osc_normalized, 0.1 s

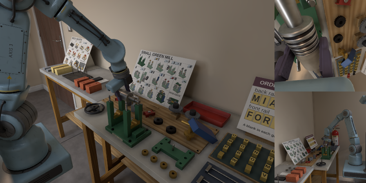R 461 -143 1042, 30 0 -95, 95 -1 30, 42. Base. Camera 0 -670 1369, 64 64 -42, 71 -71 -1

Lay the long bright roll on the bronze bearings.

[-0.002, -0.002, -0.013, 0.000, 0.000, 0.000, 0.09, 0.000, 0.000, 0.000]
